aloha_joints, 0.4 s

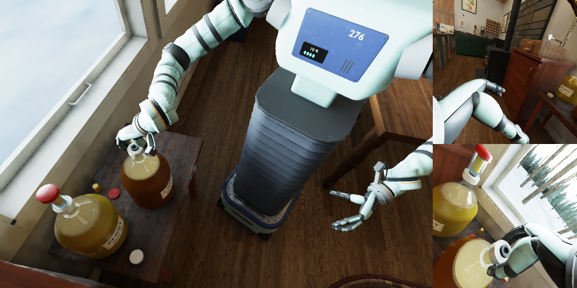R joints 39 41 -30 97 72 -145 150, 507 -324 919, -2 -1 -100, 42 -91 0, 51, tips 13 7 105, 18 71 106, 3 71 105. L joints -36 40 -12 125 49 -13 52, 271 235 847, 34 -78 -53, -91 -42 3, 81, tips 13 10 103, 18 -89 104, 3 -89 105. Torso joints 300. Base. Camera 680 62 1485, -49 -31 -82, -59 80 5
[-0.635, 0.696, -0.203, 2.185, 0.861, -0.227, 0.910, 1.00, 0.013, 0.010, 0.103, 0.018, -0.089, 0.104, 0.003, -0.089, 0.105, 0.672, 0.712, -0.531, 1.690, 1.262, -2.522, 2.615, 0.64, 0.013, 0.007, 0.105, 0.018, 0.071, 0.106, 0.003, 0.071, 0.105, 0.300, 0.000, 0.000, 0.000]

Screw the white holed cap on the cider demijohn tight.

[-0.636, 0.695, -0.203, 2.186, 0.860, -0.227, 0.909, 1.00, 0.013, 0.010, 0.103, 0.018, -0.089, 0.104, 0.003, -0.089, 0.105, 0.648, 0.801, -0.568, 1.764, 1.158, -2.277, 2.342, 0.67, 0.013, 0.006, 0.105, 0.018, 0.072, 0.106, 0.003, 0.073, 0.105, 0.300, 0.000, 0.000, 0.000]
